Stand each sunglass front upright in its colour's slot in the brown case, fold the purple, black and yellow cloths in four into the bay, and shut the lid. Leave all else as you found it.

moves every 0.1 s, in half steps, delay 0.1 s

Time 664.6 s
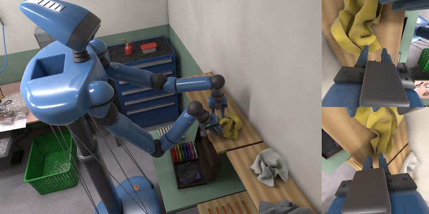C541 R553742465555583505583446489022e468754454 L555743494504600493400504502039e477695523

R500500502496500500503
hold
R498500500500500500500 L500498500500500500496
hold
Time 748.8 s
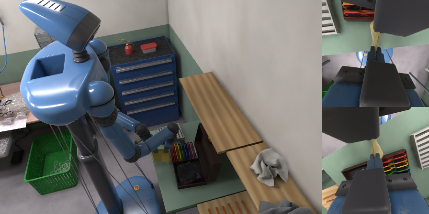C541 R474833511472596502507500600004e431768458 L458834512530595498494500400006e378768562

R506482474500528498500 L510482488502526498500
R506486472500528498500 L510486486502528498500
R506488472500528498500 L510490486500528498500
R505490470500528498500 L512492486500528498500
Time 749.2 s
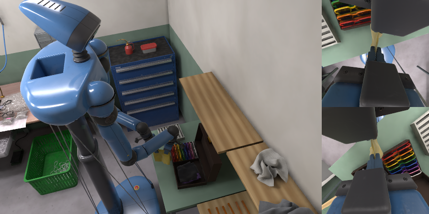C541 R475830505474596508527499596004e427769453 L460830509531595492473501404006e378768561

R507492470500530498500 L514492484502530498500
R509492470502530498500 L516492484502530498500
R509492470502530498500 L518492484500530498500
R511492470502530496500 L520494484502530498500
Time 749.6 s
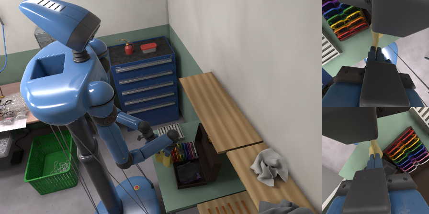C541 R478828497479597516551497586004e420769448 L464828505529594485449502414006e381768559

R513494470502530496500 L522496484502530496500
R515494470502530496500 L524494484502530496500
R515496470502530496500 L526496484502530496500
R517496470502530494500 L528496482504530494500
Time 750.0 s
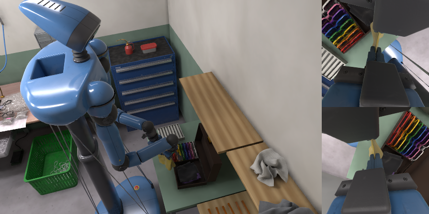C541 R481826491487597521569494572004e416769446 L469828501528594480430505428006e385769555

R517498470502530494500 L532498481504528494500
R522498472504528494500 L534498481504528494500
R524500474504526492500 L536498481504528492500
R526500474504526492500 L538500481504526492500
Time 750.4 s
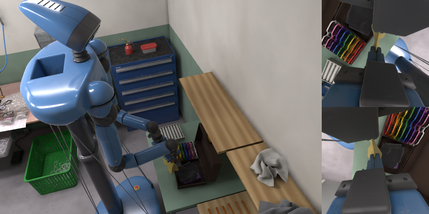C541 R486826484496597526583488555004e411769445 L477827497528593477417511446006e392769551

R530500475504526492500 L540500483504524492500
R534502479506524490500 L544502485506522492500
R536502481506522490500 L548502487506520490500
R538502485504520490500 L550502491506518490500
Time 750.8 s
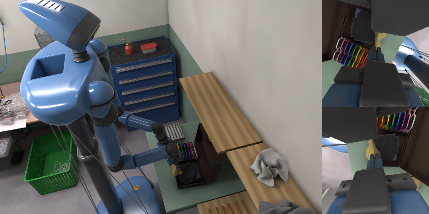C541 R492826480507595529590481540004e410769445 L485828494529592475410518460006e397769548

R542502489504518488500 L550502493506518490500
R544502491506514488500 L550500495504516488500
R544504493506512488500 L550502497504512488500
R544502497504512488500 L550502499506510488500
